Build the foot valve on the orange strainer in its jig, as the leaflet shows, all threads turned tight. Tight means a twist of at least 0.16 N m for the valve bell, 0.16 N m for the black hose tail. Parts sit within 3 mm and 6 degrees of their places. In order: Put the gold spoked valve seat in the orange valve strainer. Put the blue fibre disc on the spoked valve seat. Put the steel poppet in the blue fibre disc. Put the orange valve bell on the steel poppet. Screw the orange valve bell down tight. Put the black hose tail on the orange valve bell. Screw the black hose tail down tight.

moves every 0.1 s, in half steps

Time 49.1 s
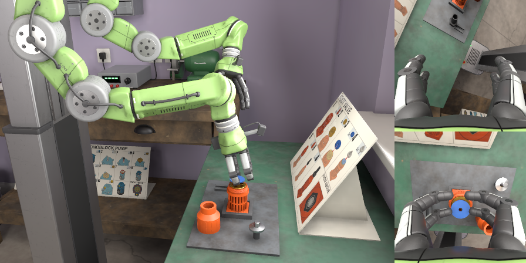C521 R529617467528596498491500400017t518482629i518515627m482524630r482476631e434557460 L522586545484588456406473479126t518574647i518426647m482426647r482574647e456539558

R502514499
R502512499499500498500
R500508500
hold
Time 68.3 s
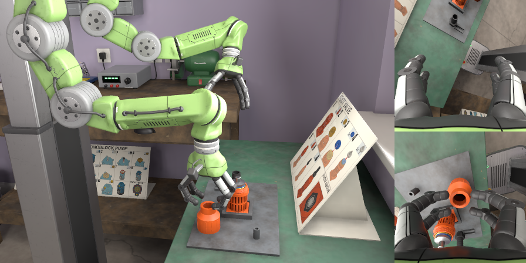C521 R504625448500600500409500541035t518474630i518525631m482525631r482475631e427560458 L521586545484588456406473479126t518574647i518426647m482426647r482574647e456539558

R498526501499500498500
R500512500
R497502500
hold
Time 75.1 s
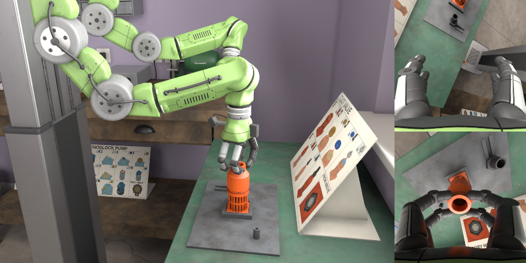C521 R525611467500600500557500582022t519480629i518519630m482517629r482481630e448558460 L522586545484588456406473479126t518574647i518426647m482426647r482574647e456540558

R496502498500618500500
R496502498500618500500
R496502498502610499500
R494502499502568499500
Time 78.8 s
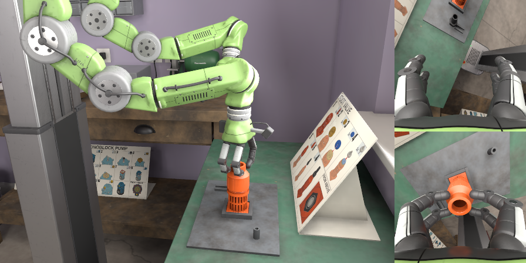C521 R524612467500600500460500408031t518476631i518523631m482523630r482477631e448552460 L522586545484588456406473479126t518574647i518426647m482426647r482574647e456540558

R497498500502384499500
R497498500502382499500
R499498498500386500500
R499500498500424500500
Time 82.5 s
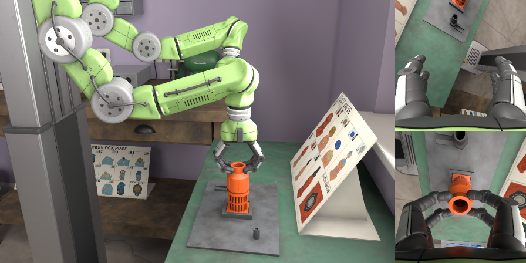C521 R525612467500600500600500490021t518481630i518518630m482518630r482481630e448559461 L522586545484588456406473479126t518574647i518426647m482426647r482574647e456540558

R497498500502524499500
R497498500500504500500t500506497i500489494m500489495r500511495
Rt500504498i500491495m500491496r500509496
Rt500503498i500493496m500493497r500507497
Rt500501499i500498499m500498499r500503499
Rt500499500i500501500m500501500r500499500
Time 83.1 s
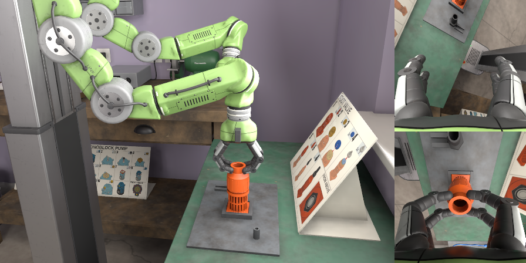C521 R525612467500600500599500485021t518480630i518518630m482518630r482481630e448559460 L522586545484588456406473479126t518574647i518426647m482426647r482574647e456540558

R497498500500502500500
R497498500500494500500t500497500i500502500m500502500r500497500
R497498500500452500500t500497500i500503500m500503500r500497500
R497498500500406500500t500497500i500504500m500503500r500497500
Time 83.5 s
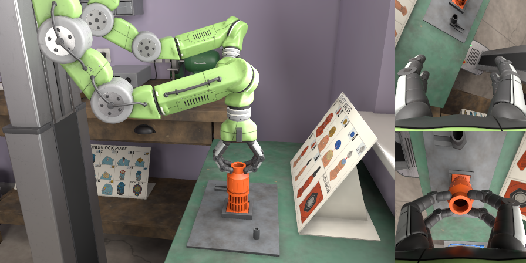C521 R524612467500600500600500500026t518478630i518520631m482520631r482479630e448559461 L522586545484588456406473479126t518574647i518426647m482426647r482574647e456540558

R497500500500386500500m500503500
R500500500500384500500
R500498500500384500500r500499500
R497498500500382500500
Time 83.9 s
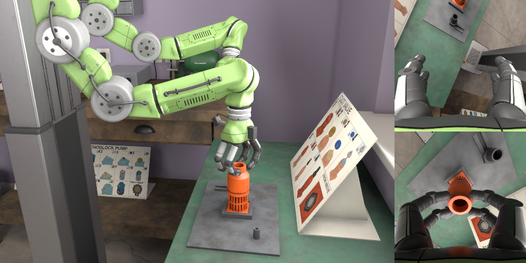C521 R525612467500600500564500577031t518476630i518523631m482523631r482477631e448558461 L521586545484588456406473479126t518574647i518426647m482426647r482574647e456540558

R497498500502382499500
R499498498500384500500t500500501
R497500500500384500500
R498500501500384500500
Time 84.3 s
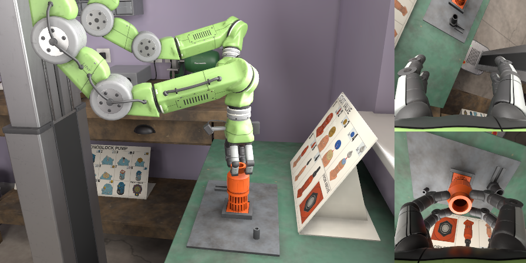C521 R525612467500600500492500600031t518476630i518523631m482523631r482477631e448557460 L522586545484588456406473479126t518574647i518426647m482426647r482574647e456540558

R499498498500382500500
R499498498500384500500
R497498500500384500500
R497498500500382500500
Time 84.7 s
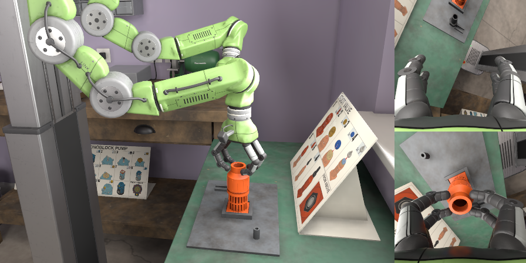C521 R525612467500600500412500547031t518476631i518523631m482523631r482477631e448555460 L522586545484588456406473479126t518574647i518426647m482426647r482574647e456540558

R497500500502384499500
R497500500502384499500
R499498498499384498500
R499498498499384498500
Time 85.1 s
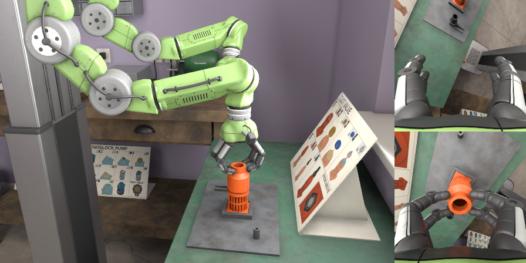C521 R524612467500600500408500461031t518476631i518523631m482523631r482477631e448554460 L522586545484588456406473479126t518574647i518426647m482426647r482574647e456540558

R497498500500382500500
R497498500500382500500
R497500500500384500500
R500500500500384500500
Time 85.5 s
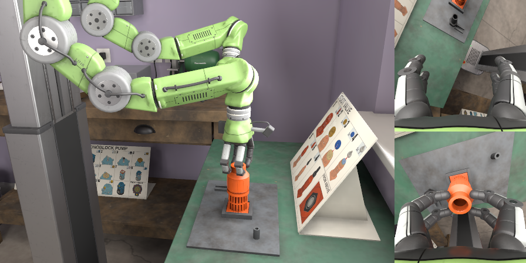C521 R524612467500600500472500404031t518476631i518523631m482523631r482477631e448552460 L522586545484588456406473479126t518574647i518426647m482426647r482574647e456540558

R500498500500382500500
R497498500500392500500
R497500500502434499500
R497500500502478499500
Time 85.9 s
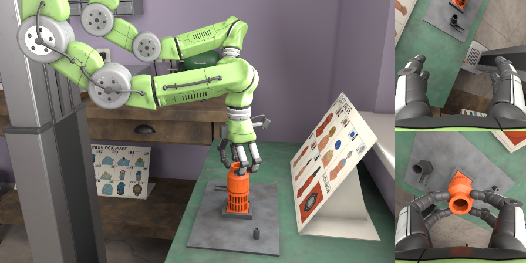C521 R525612467500600500544500410031t518476631i518523631m482523631r482477631e447550460 L522586545484588456406473479126t518574647i518426647m482426647r482574647e456540558

R497498500
R499498498500500500500
hold
hold
R497498500t500503500i500497500m500497500r500503500
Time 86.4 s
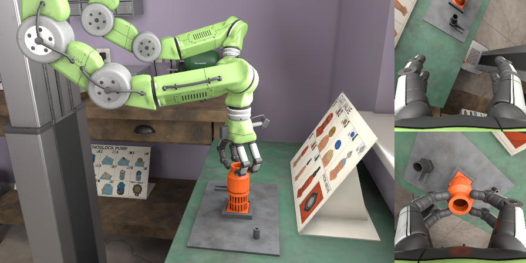C521 R525612467500600500545500411031t518476631i518523631m482523631r482477631e447550460 L522586545484588456406473479126t518574647i518426647m482426647r482574647e456540558

R497498500500502500500t500505500i500495500m500495500r500505500
Ri500495500m500495500
R498498501500510500500t500504500i500495500m500495500r500505500
R497498500500550500500t500499499i500498499m500498499r500502499
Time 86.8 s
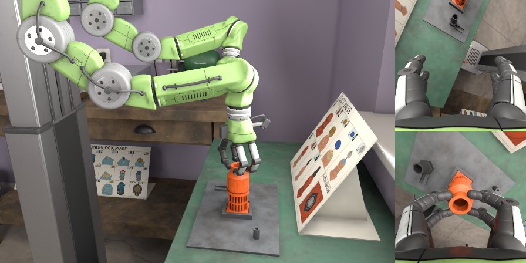C521 R525612467500600500537500407022t518481631i518519631m482519631r482482631e448550460 L521586545484588456406473479126t518574647i518426647m482426647r482574647e456540558

R497498500500594500500t500502498i500494497m500495497r500505497
R499500498500612500500t500504496i500491495m500491495r500508495
R500498500500616500500t500507496i500489494m500489494r500512494
R497498500500618500500i500487493m500488493r500513493
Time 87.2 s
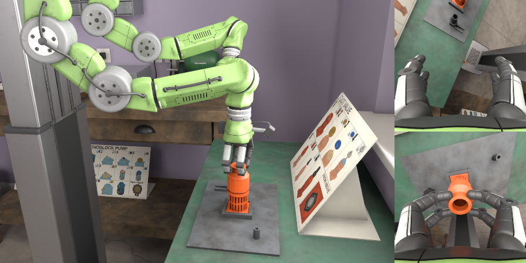C521 R525612467500600500455500411022t518480630i518518630m482518630r482482630e448552460 L522586545484588456406473479126t518574647i518426647m482426647r482574647e456540558

R497498500499616498500t500508496m500487493r500514493
R497498500500616500500
R498498501500618500500
R499498498500618500500
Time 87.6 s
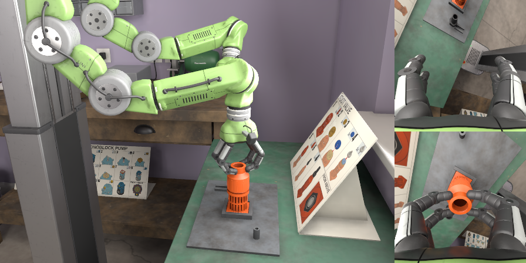C521 R525612467500600500402500479022t518480630i518519630m482518630r482482630e448554460 L522586545484588456406473479126t518574647i518426647m482426647r482574647e456540558

R499498498500616500500
R497498500500616500500
R497498500500618500500
R497498500500618500500
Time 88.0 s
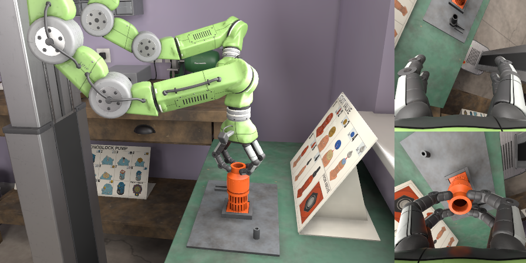C521 R525612467500600500415500553022t518480630i518518630m482518630r482482630e447556460 L522586545484588456406473479126t518574647i518426647m482426647r482574647e456540558

R497498500500616500500
R498498501500616500500
R498498501501616502500
R497498500501616502500
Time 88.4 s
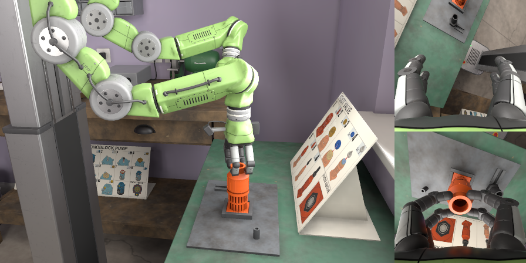C521 R525612467500600500499500600022t518480630i518518631m482518630r482482630e448557460 L522586545484588456406473479126t518574647i518426647m482426647r482574647e456540558

R499498498500618500500
R497498500500618500500
R497498500500618500500
R497498500500616500500
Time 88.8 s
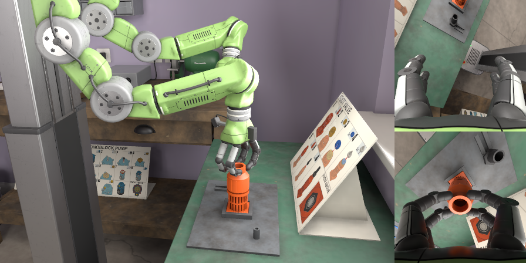C521 R525612467500600500577500564022t518480630i518518630m482518630r482482630e448558460 L522586545484588456406473479126t518574647i518426647m482426647r482574647e456540558

R497498500500616500500
R497498500500618500500
R499498498500610500500
R499498498500568500500
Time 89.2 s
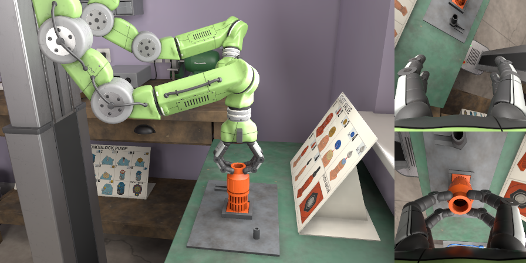C521 R525612467500600500599500487022t518480630i518519630m482518630r482482630e448559461 L522586545484588456406473479126t518574647i518426647m482426647r482574647e456540558

R497498500
Rt501506497i500488494m500489495r500512494
Rt501504498i500491495m500491496r500509495
hold
Rr500510495
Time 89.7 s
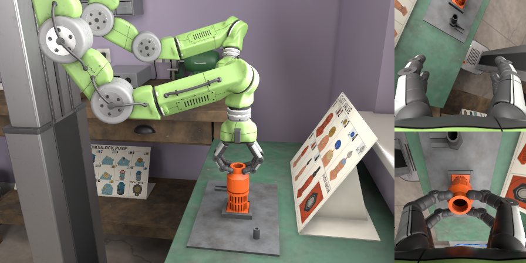C521 R524612467500600500599500483021t519481630i518518630m482518630r482481630e448559460 L522586545484588456406473479126t518574647i518426647m482426647r482574647e456540558

R498498501500502500500t500502499i500495498m500496498r500505498
Rt499500500i500500501m500500501r500501500
Rt500499500i500501500m500501500r500499500
Rt500498500i500502500m500502500r500498500
R497500500502474499500t500497500i500503500m500503500r500497500
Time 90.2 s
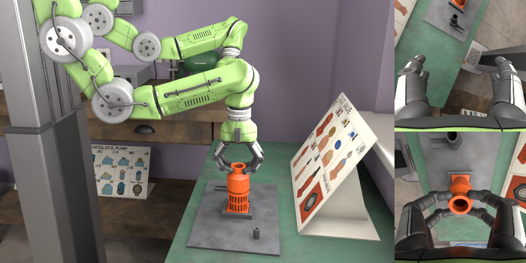C521 R525612467500600500598500483023t519480630i518519631m482519631r482481630e448559461 L522586545484588456406473479126t518574647i518426647m482426647r482574647e456540558

R497500500502428499500t500497500i500503500m500503500r500496500
R497498500500396500500i500503500m500503500
R497498500500384500500
R499500498500384500500t500499500m500502500
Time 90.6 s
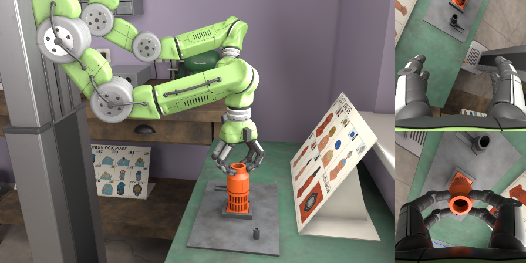C521 R524612467500600500592500540028t519477630i518522631m482522631r482477631e448559460 L521586545484588456406473479126t518574647i518426647m482426647r482574647e456540558

R499500498499384498500m500501500
R497500500500384500500
R497498500500384500500
R499498498500382500500t500500501
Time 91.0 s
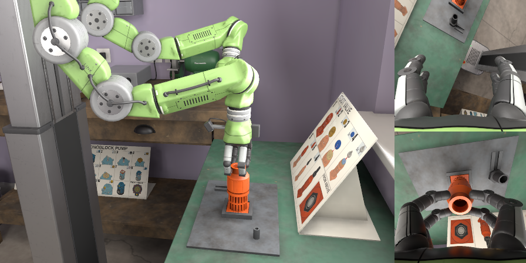C521 R524612467500600500527500596030t519477630i518523631m482523631r482477631e448558460 L522586545484588456406473479126t518574647i518426647m482426647r482574647e456540558

R499498498500384500500
R497498500500384500500
R497498500500382500500
R497500500500384500500
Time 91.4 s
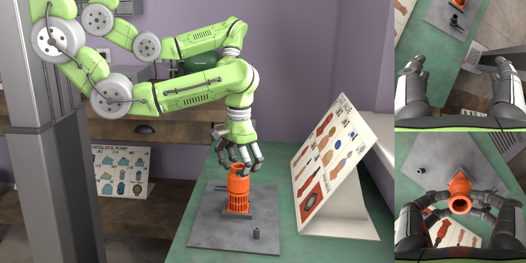C521 R524612467500600500434500575030t519477631i518523631m482523631r482477631e448556460 L522586545484588456406473479126t518574647i518426647m482426647r482574647e456540558

R498500501500384500500
R498498501502382499500
R499498498502382499500
R499500498499384498500
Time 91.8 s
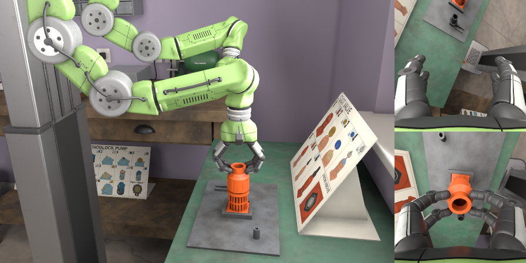C521 R524612467500600500400500495030t519477631i518523631m482523631r482477631e448555460 L522586545484588456406473479126t518574647i518426647m482426647r482574647e456540558

R499498498499384498500
R497498500500382500500
R497500500500382500500
R497498500500384500500
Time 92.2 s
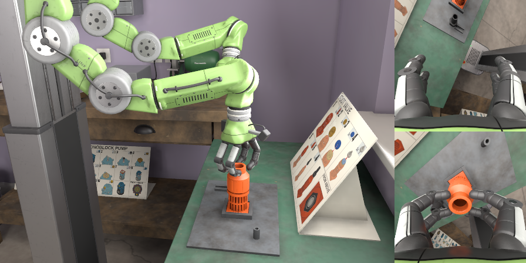C521 R525612467500600500440500420030t519477631i518523631m482523631r482477631e448553460 L522586545484588456406473479126t518574647i518426647m482426647r482574647e456540558

R497498500500384500500
R498498501502384499500
R497500500500382500500
R499500498500410500500
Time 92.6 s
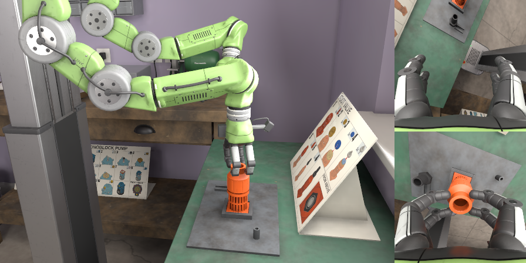C521 R524612467500600500525500403030t519477631i518523631m482523631r482477631e447551460 L522586545484588456406473479126t518574647i518426647m482426647r482574647e456540558

R499498498500456500500
hold
hold
hold
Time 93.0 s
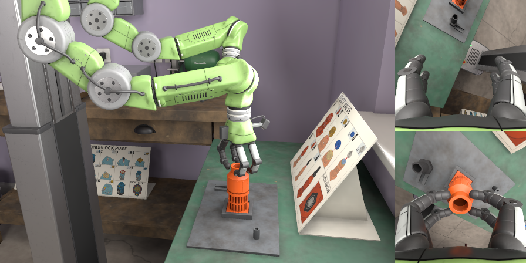C521 R524612467500600500543500410030t519477631i518523631m482523631r482477631e448551460 L522586545484588456406473479126t518574647i518426647m482426647r482574647e456540558

Rt500505500i500495500m500495500r500505500
hold
R498498501500502500500i500495500m500495500r500505500
R500498500500510500500t500498500i500498500m500498500r500502500
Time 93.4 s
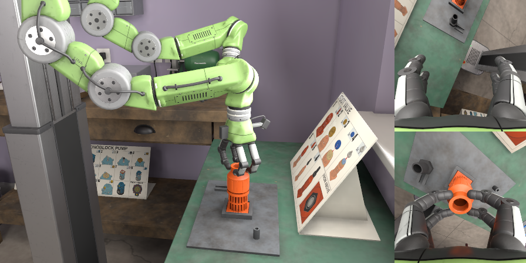C521 R525612467500600500541500409022t519481631i518519631m482519631r482481631e448551461 L522586545484588456406473479126t518574647i518426647m482426647r482574647e456540558

R500498500502550499500t500500498i500495497m500496498r500504498
R497498500502594499500t500503497i500492496m500493496r500507496
R497500500500614500500t500506496i500489494m500490494r500510494
R500500500500616500500t500506497i500488494m500489494r500512494
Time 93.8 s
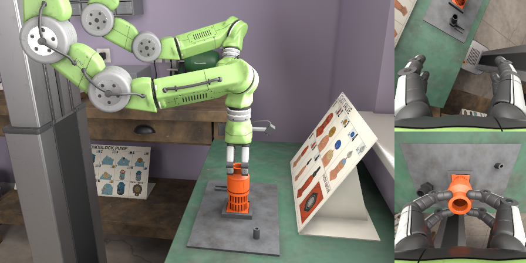C521 R525613467500600500474500404021t519481629i518518630m482518630r482481630e448552460 L522586545484588456406473479126t518574647i518426647m482426647r482574647e456540558

R498498501500616500500t500507497i500487493m500488494r500513493
R497498500500618500500i500486493m500487494r500514493
R497498500500618500500
R497498500500618500500m500487493
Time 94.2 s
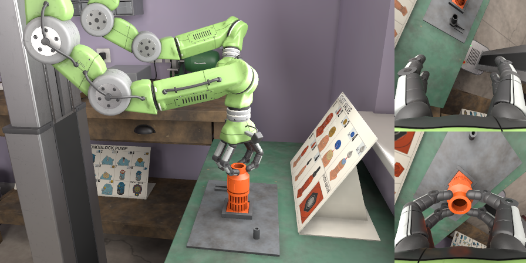C521 R524613467500600500408500460021t519481629i518518630m482518630r482481630e447554460 L522586545484588456406473479126t518574647i518426647m482426647r482574647e456540558

R500498500500616500500
R500498500500616500500
R497500500500618500500
R497500500500616500500
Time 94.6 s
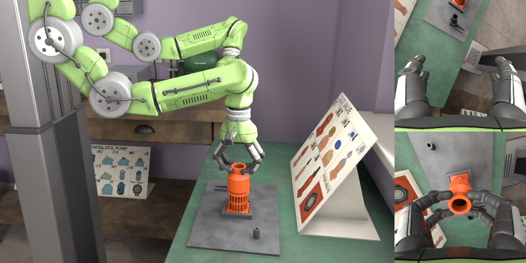C521 R525613467501600500407501536021t519481630i518518630m482518630r482481630e447556460 L521586545484588456406473479126t518574647i518426647m482426647r482574647e456540558

R497500500501618502500
R499500498501616502500
R499500498500616500500
R497500500500618500500
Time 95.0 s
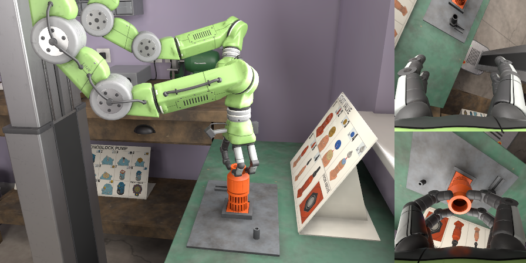C521 R525613467500600500480500598021t519481630i518518630m482518630r482481630e448557461 L522586545484588456406473479126t518574647i518426647m482426647r482574647e456540558

R497500500500618500500
R499500498500616500500
R497500500500616500500
R497500500502618499500
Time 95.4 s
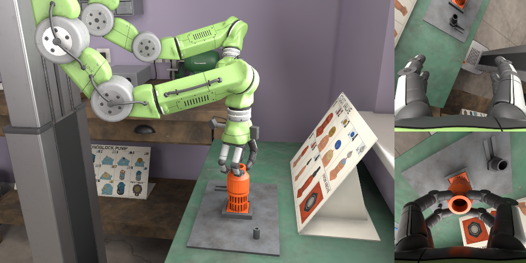C521 R525613467500600500564500577021t519481629i518518630m482518630r482481630e448558461 L522586545484588456406473479126t518574647i518426647m482426647r482574647e456540558

R497500500502618499500
R497500500500616500500
R497500500500618500500
R497500500500608500500
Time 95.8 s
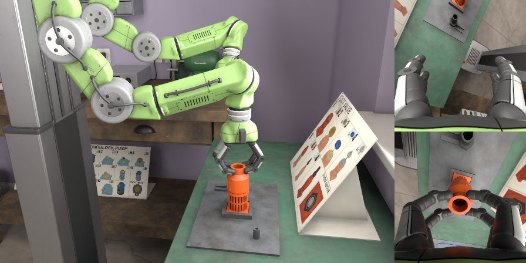C521 R525613467500600500600500500020t519481630i518518630m482518630r482481630e448559461 L522586545484588456406473479126t518574647i518426647m482426647r482574647e456540558

R497500500500566500500
R497500500500524500500
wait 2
Rt500505498i500489495m500490495r500511495
Rt500502499i500496498m500497498r500504498
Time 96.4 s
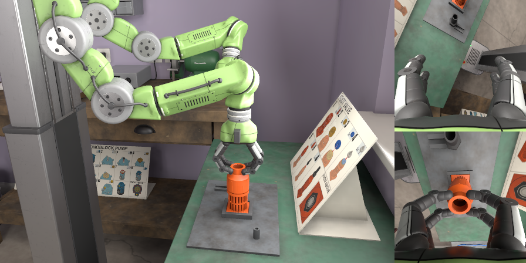C521 R525613467500600500598500480020t519481630i518518630m482517630r482481630e448559460 L522586545484588456406473479126t518574647i518426647m482426647r482574647e456540558

R498500501500502500500t500499500i500501500m500501500r500499500
R498500501500494500500t500498500
R497498500500454500500t500497500i500502500m500502500r500497500
R497498500502410499500t500497500i500503500m500503500r500497500
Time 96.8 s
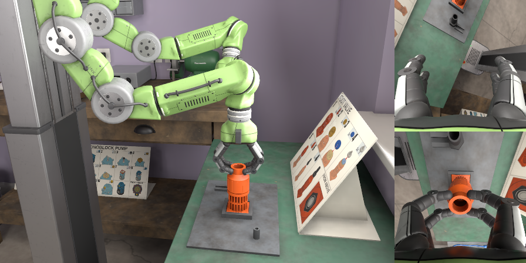C521 R525613467499600500600501494024t519479630i518519631m482519630r482480630e448559461 L522586545484588456406473479126t518574647i518426647m482426647r482574647e456540558

R499498498502390499500i500503500m500504500r500497500
R497500500499388498500i500503500
R500498500499388498500t500499500m500502500
R498498501500388500500t500499501r500499500
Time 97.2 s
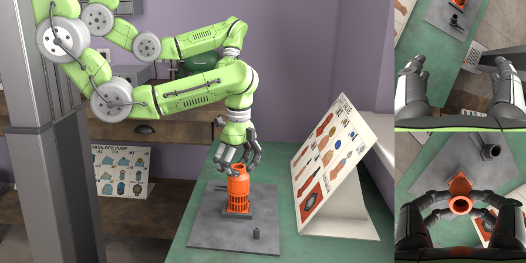C521 R525613467500600500571500571029t519477629i518523631m482522630r482477630e448558461 L521586545484588456406473479126t518574647i518426647m482426647r482574647e456540558

R497500500500388500500m500501500
R499500498500386500500t499500501
R499498498500388500500
R499498498500388500500
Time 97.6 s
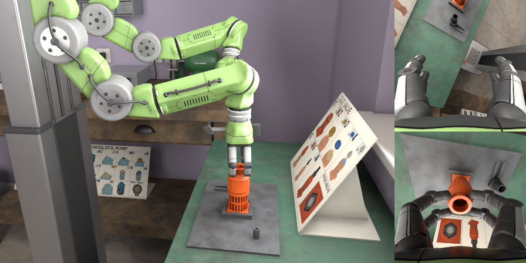C521 R525613467500600500504500600030t519477631i518523631m482523630r482477631e448557460 L522586545484588456406473479126t518574647i518426647m482426647r482574647e456540558

R497500500500388500500
R497498500500388500500
R497498500500388500500
R497498500500388500500
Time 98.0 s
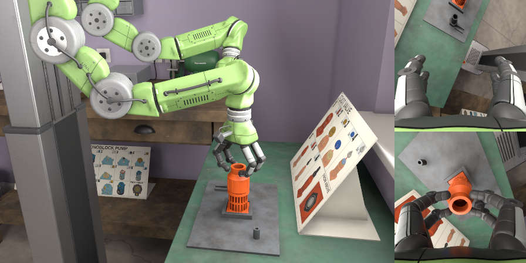C521 R525613467500600500420500561030t518477631i518523631m482523630r482477631e448556460 L522586545484588456406473479126t518574647i518426647m482426647r482574647e456540558

R498500501500388500500
R500498500502388499500
R497498500502388499500
R497500500499388498500
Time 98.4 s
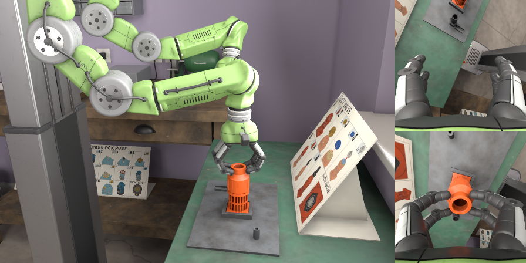C521 R525613467500600500401500490030t518477631i518523631m482523630r482477631e448555460 L522586545484588456406473479126t518574647i518426647m482426647r482574647e456540558

R499500498499388498500
R497498500500396500500
R497498500500436500500
R499498498500478500500
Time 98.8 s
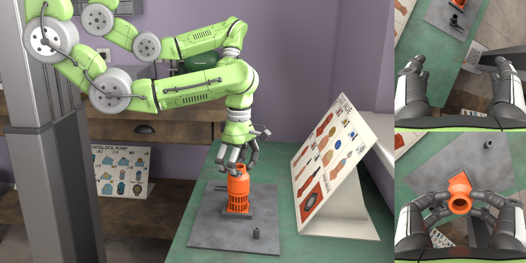C521 R525613467500600500438500421030t518477631i518523631m482523630r482477631e448553461 L521586545484588456406473479126t518574647i518426647m482426647r482574647e456540558

hold
hold
Rt500503500i500497500m500498500r500503500
R498498501t500505500i500495500m500495500r500505500
R498498501502502499500i500495500
